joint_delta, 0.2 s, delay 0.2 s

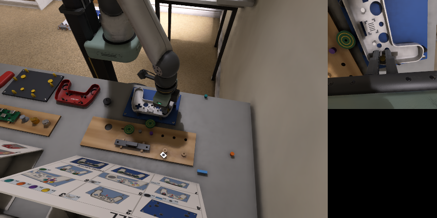R joints 71 35 26 114 -25 37 -18, 342 -359 34, 0 0 -100, 18 98 0, 12. Torso joints 443. Base. Camera 415 -742 615, -11 54 -83, 98 20 0

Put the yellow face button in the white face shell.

R499503499499499498501515
